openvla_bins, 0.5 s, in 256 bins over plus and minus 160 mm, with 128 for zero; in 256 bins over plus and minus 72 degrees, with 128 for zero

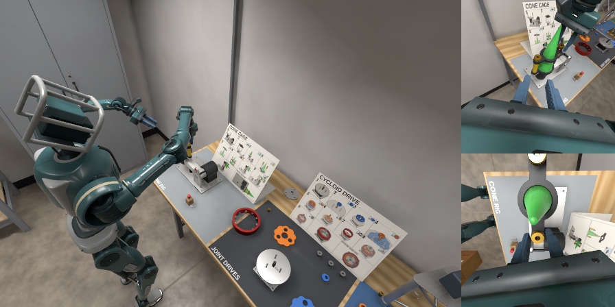R -238 -55 1300, -7 74 67, 58 -51 63, 31. L -443 -168 1322, 79 49 38, -7 67 -74, 32. Base. Camera 1088, 5 -74 -67

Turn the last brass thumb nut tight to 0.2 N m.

128 128 128 131 97 100 42 128 128 128 128 128 128 73 128 128 128
